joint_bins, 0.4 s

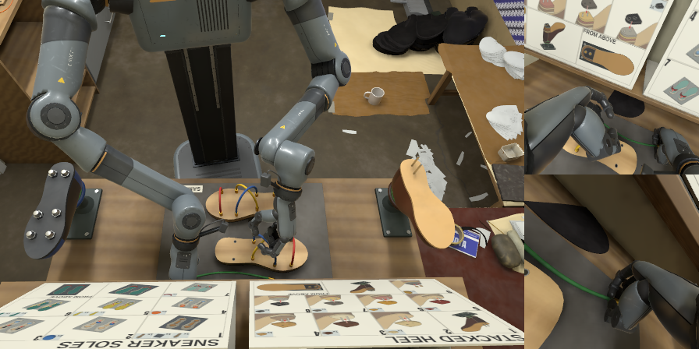R joints 61 33 -104 78 25 -61 108, 613 -120 11, 0 -15 -99, 97 -25 4, 0, tips 17 36 109, 24 53 110, 6 43 75, -13 40 66. L joints 17 31 -35 107 25 -60 91, 592 69 169, 7 -71 -70, -87 -39 31, 7, tips 17 -30 108, 25 -63 109, 6 -44 75, -13 -41 66. Torso joints 729. Base. Camera 866 6 998, -47 12 -87, 19 98 3

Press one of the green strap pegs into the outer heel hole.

130 133 131 140 129 121 129 0 130 138 122 128 120 121 128 128 126 128 128 126 128 131 127 132 133 128 122 19 128 128 128 128 128 128 128 128 128 128 128 128 128 128 128 128
